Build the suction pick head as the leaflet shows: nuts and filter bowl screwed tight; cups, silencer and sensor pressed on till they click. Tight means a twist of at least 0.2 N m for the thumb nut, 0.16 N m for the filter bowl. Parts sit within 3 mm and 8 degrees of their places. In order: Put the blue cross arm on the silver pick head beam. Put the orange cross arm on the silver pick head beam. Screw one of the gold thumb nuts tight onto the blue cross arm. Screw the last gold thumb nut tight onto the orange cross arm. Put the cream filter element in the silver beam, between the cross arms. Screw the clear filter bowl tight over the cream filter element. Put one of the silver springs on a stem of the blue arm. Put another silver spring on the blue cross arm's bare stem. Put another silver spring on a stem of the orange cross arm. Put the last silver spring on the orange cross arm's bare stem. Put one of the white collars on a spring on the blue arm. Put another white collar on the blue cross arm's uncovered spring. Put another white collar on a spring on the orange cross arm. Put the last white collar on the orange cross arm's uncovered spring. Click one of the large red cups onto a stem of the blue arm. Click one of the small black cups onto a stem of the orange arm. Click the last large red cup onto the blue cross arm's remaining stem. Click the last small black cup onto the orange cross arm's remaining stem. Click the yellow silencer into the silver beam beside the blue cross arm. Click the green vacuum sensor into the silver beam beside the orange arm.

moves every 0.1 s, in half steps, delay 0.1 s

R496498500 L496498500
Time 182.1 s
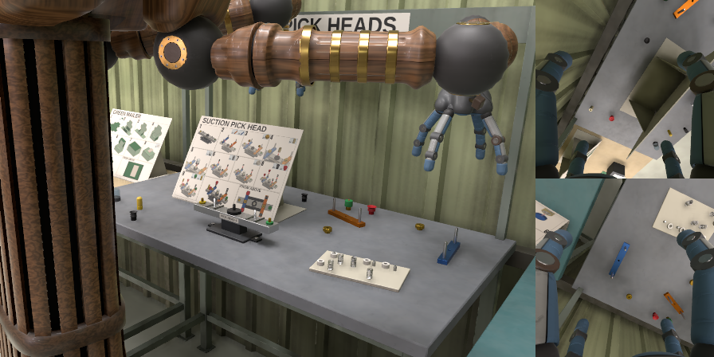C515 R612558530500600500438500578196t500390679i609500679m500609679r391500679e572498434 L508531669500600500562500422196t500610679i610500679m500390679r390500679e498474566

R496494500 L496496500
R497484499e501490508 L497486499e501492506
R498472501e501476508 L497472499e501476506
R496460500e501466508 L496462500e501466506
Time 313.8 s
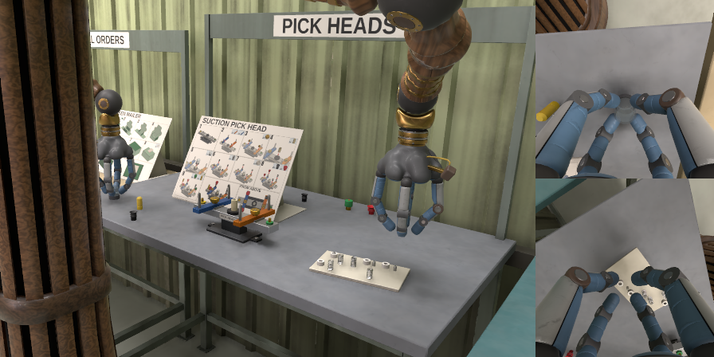C515 R575588498500600500406500534033t500474679i527500679m500526679r474500679e545477407 L375610632500600500400500495029t500525678i524501679m500477679r476501679e289480632

L521426484
L540426471
L559432461
L571446453
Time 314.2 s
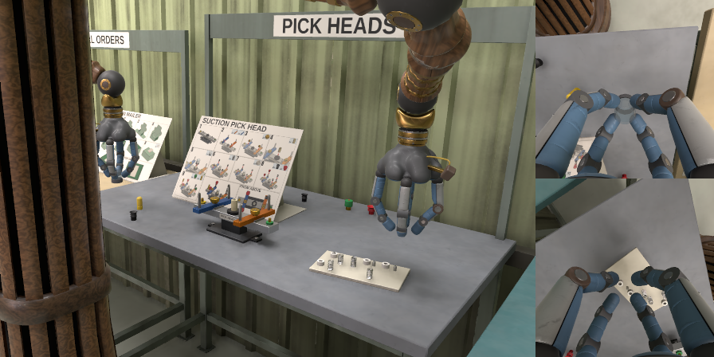C515 R575588498500600500406500534033t500474679i527500679m500526679r474500679e545477407 L382594628500600500400500495029t500525678i524500679m500477679r476500679e292474636

L580460449e570522550
L585472445
L584480443
L584486443500502500500
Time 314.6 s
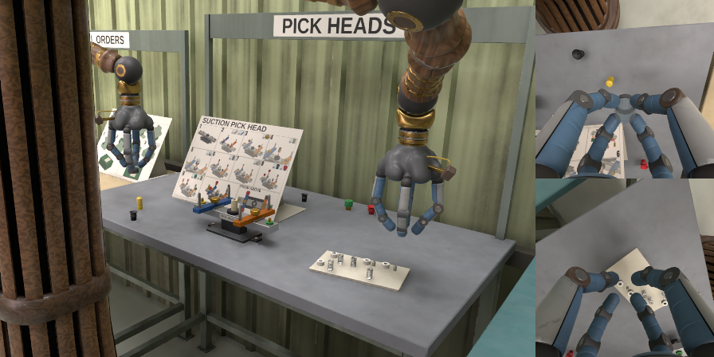C515 R575589498500600500406500534033t500474679i527500679m500526679r474500679e545477407 L400586616500600500400500495029t500525678i524500679m500477679r476500679e309481647

L584490443
L584492443
L584496443e616550525
L585498445e620544519
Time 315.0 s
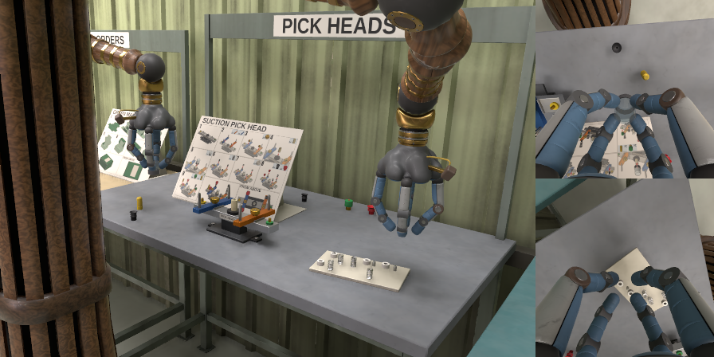C515 R575589498500600500406500534033t500474679i527500679m500526679r474500679e545477407 L419584604499600500400500495029t500525678i524500679m500477679r476500679e334493654

L585500445e619544511
L584500443
L582500444
L583500446
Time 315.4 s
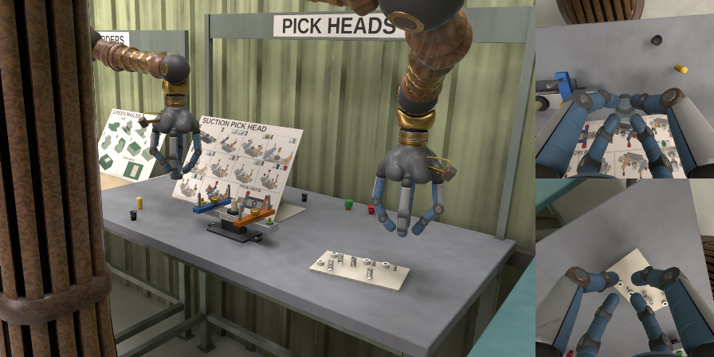C515 R575589498500600500406500534033t500474679i527500679m500526679r474500679e545477407 L439584591499600500400499495029t500525678i524500679m500477679r476500679e361503654

L583500446e613528483
L585500445e610524477
L585502445e605524471
L580504445e599520467
